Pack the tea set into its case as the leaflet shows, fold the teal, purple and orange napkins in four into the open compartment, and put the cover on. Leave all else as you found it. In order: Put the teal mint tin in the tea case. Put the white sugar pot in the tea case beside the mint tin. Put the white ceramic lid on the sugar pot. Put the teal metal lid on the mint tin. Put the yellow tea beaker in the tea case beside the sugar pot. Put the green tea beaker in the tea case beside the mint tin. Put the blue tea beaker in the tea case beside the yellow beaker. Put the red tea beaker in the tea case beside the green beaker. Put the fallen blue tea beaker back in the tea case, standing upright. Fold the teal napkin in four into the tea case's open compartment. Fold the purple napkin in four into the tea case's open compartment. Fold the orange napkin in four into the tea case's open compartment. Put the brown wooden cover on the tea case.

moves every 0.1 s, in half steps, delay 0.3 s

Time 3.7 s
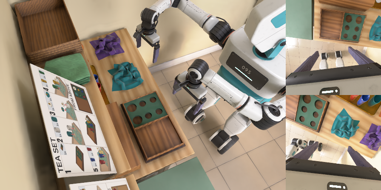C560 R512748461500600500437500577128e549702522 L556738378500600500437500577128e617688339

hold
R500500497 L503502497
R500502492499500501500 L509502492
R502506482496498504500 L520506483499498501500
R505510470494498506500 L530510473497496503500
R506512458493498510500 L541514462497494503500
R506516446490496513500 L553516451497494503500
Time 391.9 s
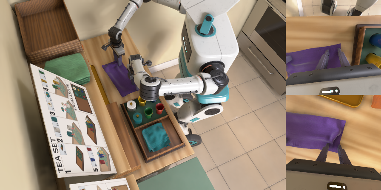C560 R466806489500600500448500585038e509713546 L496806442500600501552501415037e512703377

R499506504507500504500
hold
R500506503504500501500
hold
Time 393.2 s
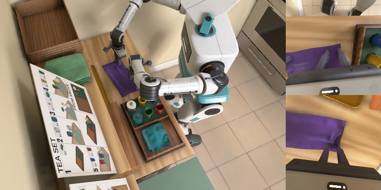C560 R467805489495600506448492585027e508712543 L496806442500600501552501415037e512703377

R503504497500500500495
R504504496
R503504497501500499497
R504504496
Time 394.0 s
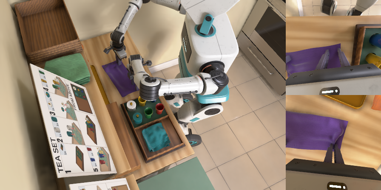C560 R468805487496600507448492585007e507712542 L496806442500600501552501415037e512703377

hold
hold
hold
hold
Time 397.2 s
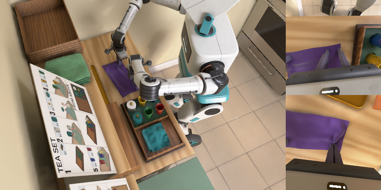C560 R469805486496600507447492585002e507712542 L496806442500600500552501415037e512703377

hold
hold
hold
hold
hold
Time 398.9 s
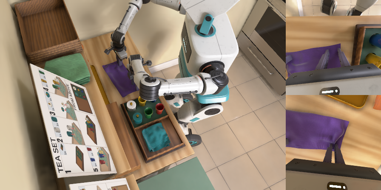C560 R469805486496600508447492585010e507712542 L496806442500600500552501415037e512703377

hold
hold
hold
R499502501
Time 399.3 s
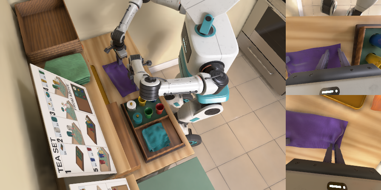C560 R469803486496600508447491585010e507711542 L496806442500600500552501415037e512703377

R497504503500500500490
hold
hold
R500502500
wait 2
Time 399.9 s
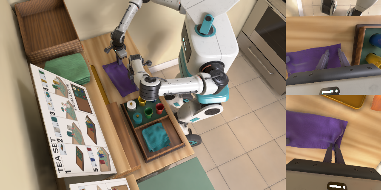C560 R468803487496600508447492585010e507711542 L496806442500600500552501415037e512703377

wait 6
R499498501
R499496501
R497494503
R497492503
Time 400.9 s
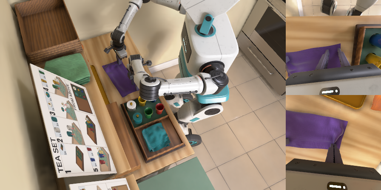C560 R468803487496600508447491585002e507711542 L496806442500600501552501415037e512703377

R497492503
R497492503
R497494506
R497496506
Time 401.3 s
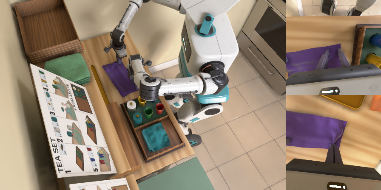C560 R468802487496600507447492585002e508711543 L496806442500600501552501415037e512703377

hold
hold
R499500501
hold
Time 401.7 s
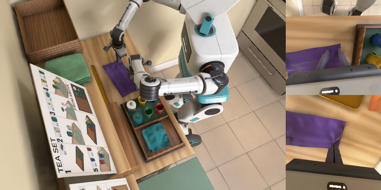C560 R468801487496600507447492585002e508710543 L496806442500600501552501415037e512703377

hold
R497502503503500503500e499494496
R497504503e499492496
R496506504507500504500
R494508506510500507500
R497510506508500506500
R497508503507502504500
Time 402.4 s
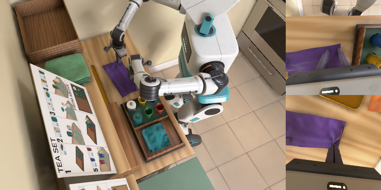C560 R468801487495600508447491584002e508709543 L496806442500600501552501415037e512703377

R499508501
R500508500
R501508499500500500500
R501506496499500499500
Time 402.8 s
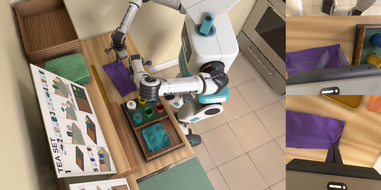C560 R467803488492599513448485584002e507709540 L496806442500600501552501415037e512703377

R504506493497500497500
R506508492494500497500
R506508492493500496500
R507508493492500494500
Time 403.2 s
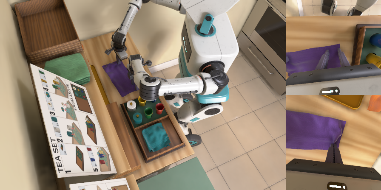C560 R467804487492599514448484584002e507710540 L496806442500600501552501415037e512703377

R506508494490500493500
R504508496489498491500
R503508497489500491500
R503508497489500494500
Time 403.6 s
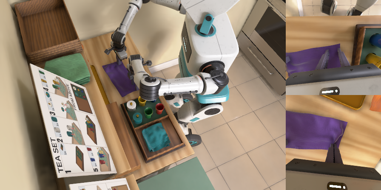C560 R468804486494599510448489585002e507711541 L496806442500600501552501415037e512703377

R504510496490500496500
R506510497492500494500
hold
hold
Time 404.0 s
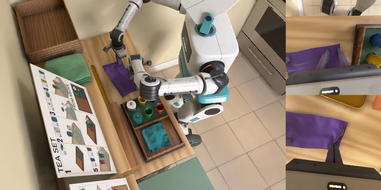C560 R468804486499600502448497585002e508712544 L496806442500600501552501415037e512703377

hold
R503506497
R503502497497498497500
R500494497496498496500
R499486499496500496500
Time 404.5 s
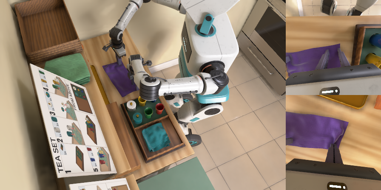C560 R468804486500600499448501585002e509713545 L496806442500600501552501415037e512703377

R496480496493502496500
R494478494493504496500
R496480490492508494500
R496482487490510496500
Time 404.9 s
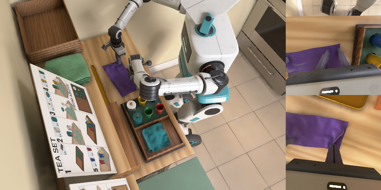C560 R468802485503600496447505585002e509713546 L496806442500600500552501415037e512703377

R497484486490512496500
R496486484490512496500
R496488484492512494500e500496500 Le500502500
R497490483490512496500e500494500
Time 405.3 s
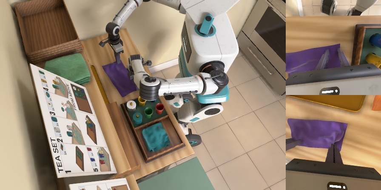C560 R467797483506599489453512587002e509713547 L496806442500600501552501415037e512703377

R497494480490512496500e500502500
R499498482490514496500
R500500480490514496500
R500500480489514497500
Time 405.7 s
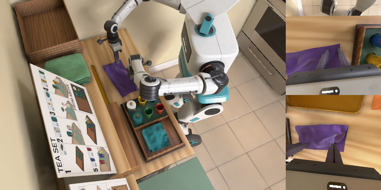C560 R467795480508598482462520590002e509712547 L496806442500600500552501415037e512703377

R500500480489512497500
R500500483492512497500
R500500486493508499500
R500500492496506499500
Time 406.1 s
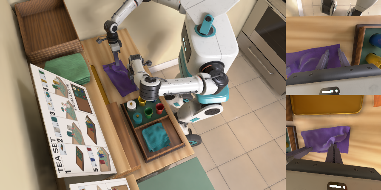C560 R467795475508596473472528592002e510714548 L496806442500600500552501415037e512703377

hold
R499500499
hold
hold
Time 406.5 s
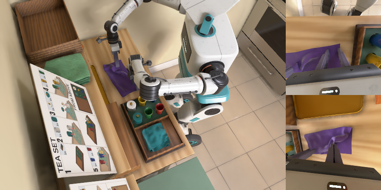C560 R467794473508595469478532592002e510715549 L496806442500600500552501415037e512703377

R501504501500498500500
R504506504503494500500
R503504511507492501500
R498500516511490503500
R498498518513488504500
R500498517513488504500
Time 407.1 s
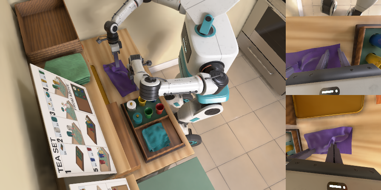C560 R467795473509595470476532592002e510715548 L496806442500600500552501415037e512703377

R498498518513488504500
R498498518513488504500
R500500517511488506500
R503504514511488506500
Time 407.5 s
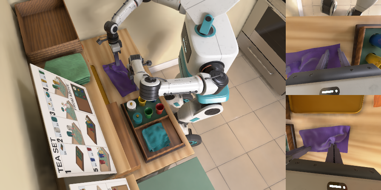C560 R467795477508597479467523592002e509713547 L496806442500600500552501415037e512703377

R501506513514490506500
R501506513514492506500
R503506511513492507500e497484491
R503506511513490507500
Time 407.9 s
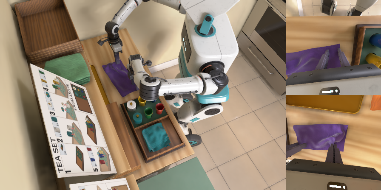C560 R467795481506599488458513590002e509712546 L496806442500600500552501415037e512703377

R501506513513490507500
R503506511513492507500
R501508510513494507500
R501510510514496509500
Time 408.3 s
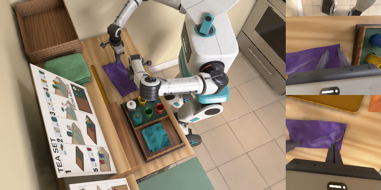C560 R467796483501600498452502588002e508709544 L496806442500600500552501415037e512703377

R501512510514498509500
R501512507514498509500
R501512504511500506500
R501510501507500504500
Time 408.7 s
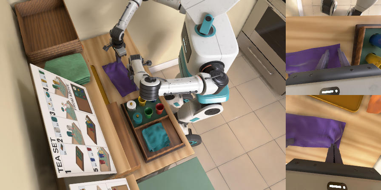C560 R468798486495600508448490585002e507708542 L496806442500600501552501415037e512703377

R501508499
R503508497
R503508494499500499500
R504508493497500497500
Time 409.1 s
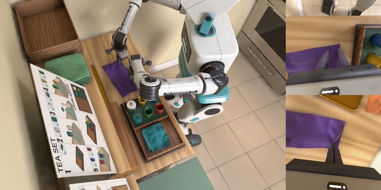C560 R468800487490598516448481583002e506708539 L496806442500600501552501415037e512703377

R504506493494500497500
R504506493493500496500
R503506494493500496500
R501504496494500497500
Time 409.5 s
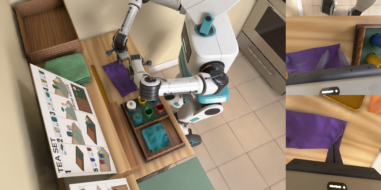C560 R469802486491598515448482584002e506709538 L496806442500600500552501415037e512703377

hold
hold
R500498500
R499494501
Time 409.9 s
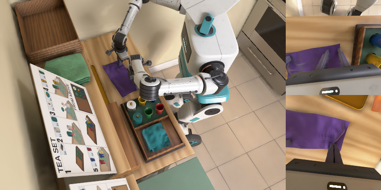C560 R470803484493599511448487584002e507710540 L496806442500600500552501415037e512703377

R496488501
R494484500
R494484500503502500500
R494484503504502501500
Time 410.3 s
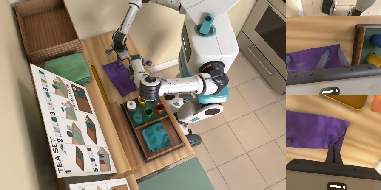C560 R469802485493599510448488584002e507710540 L496806442500600500552501415037e512703377

R493484504507500504500
R491486506507500504500
R491488506507500504500
R493492504506500503500
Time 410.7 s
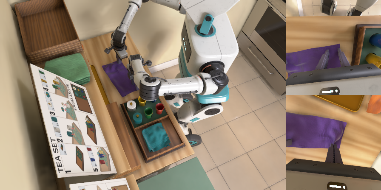C560 R468798485493599512449485584002e507708540 L496806442500600500552501415037e512703377

hold
R499500501501500501500
hold
hold
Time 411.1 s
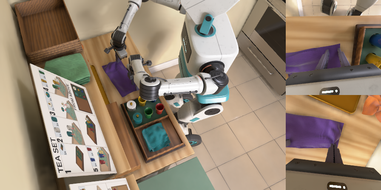C560 R467796486490598517449481584002e506706538 L496806442500600501552501415037e512703377

R499500499499502499500
R500498494496502496500
R502498490490502493500e501498504
R502496487487504493500
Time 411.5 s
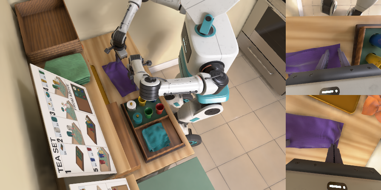C560 R467796486490598517449480584002e506706538 L496806442500600501552501415037e512703377

R499494487485506493500
R499496484483506491500
R499496484483504491500
R499494484486504491500
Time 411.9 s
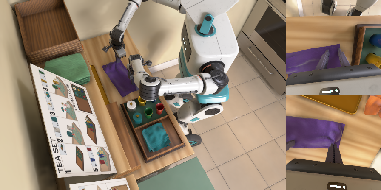C560 R467795483495599510450489586002e506706539 L496806442500600501552501415037e512703377

R500496483486506491500
R502500479485508493500
R500502477485508493500
R500502477486506494500
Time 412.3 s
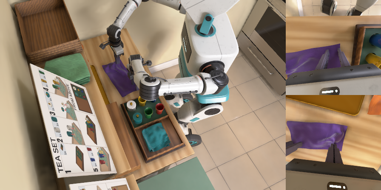C560 R467794480501600498453502588002e507708541 L496806442500600500552501415037e512703377

R502506479490506496500
R504508482494506497500
R504512487500504500500
R503516492506500503500
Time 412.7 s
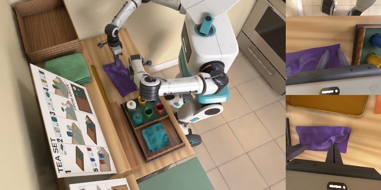C560 R467795475506599487458514590002e507711542 L496806442500600500552501415037e512703377

R503518494510500504500
R504518496510500504500
R503516497507500504500
R503516497504500501500
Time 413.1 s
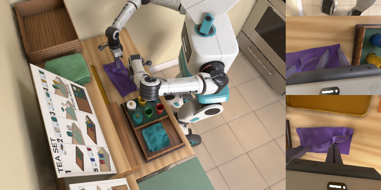C560 R468797473505599488460513591002e507713541 L496806442500600500552501415037e512703377

R504514499503500500500
R504512499e496500493
R503510497501500501500e499496493
R500508497
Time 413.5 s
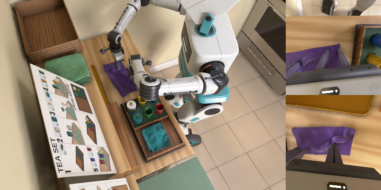C560 R468801472503600493460507591002e506713538 L496806442500600500552501415037e512703377

hold
hold
hold
R500502500500500500510
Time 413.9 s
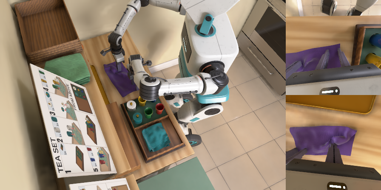C560 R469803472502600494460506591002e505713537 L496806442500600500552501415037e512703377

R501504499500500500507
R501504499
R500504497
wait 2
R500502500
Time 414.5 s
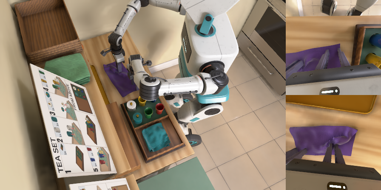C560 R469803472502600494460506591007e505713536 L496806442500600500552501415037e512703377

R500504500
R500506500
R500506500
hold
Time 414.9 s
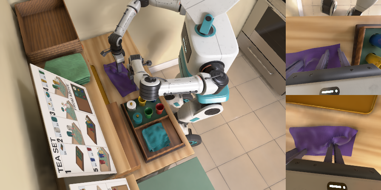C560 R469804471502600494460506591008e505714536 L496806442500600500552501415037e512703377

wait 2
R500502500
R500504500
hold
R500504500
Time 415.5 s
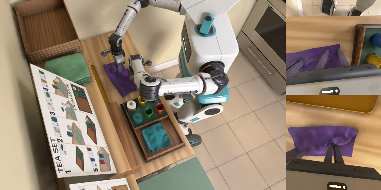C560 R469805471502600494460506591008e505714536 L496806442500600500552501415037e512703377

R500506500
hold
hold
hold
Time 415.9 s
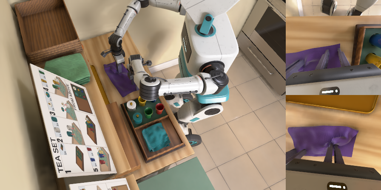C560 R469805471502600494460506591008e505714536 L496806442500600500552501415037e512703377

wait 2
R500504503500500500505
R500504506
R500504508501500499509
R498504510
R498504510500500500505
R500504511
R500504511500500500505
